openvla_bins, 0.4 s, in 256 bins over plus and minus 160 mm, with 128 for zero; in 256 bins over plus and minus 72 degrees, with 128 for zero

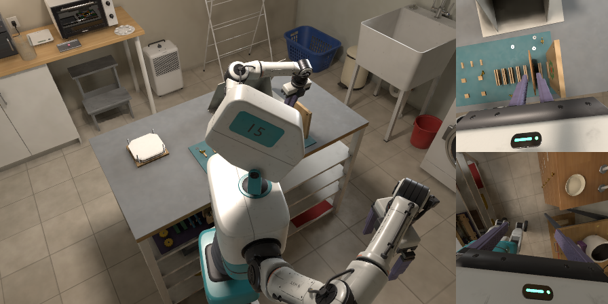R 415 275 959, 4 70 72, 18 70 -69, 128. L 291 -218 1685, -10 51 86, 87 -38 32, 24. Base. Camera 2132, -4 -70 -72

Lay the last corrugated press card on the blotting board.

128 128 128 128 128 128 255 126 137 144 128 127 127 49 128 128 128
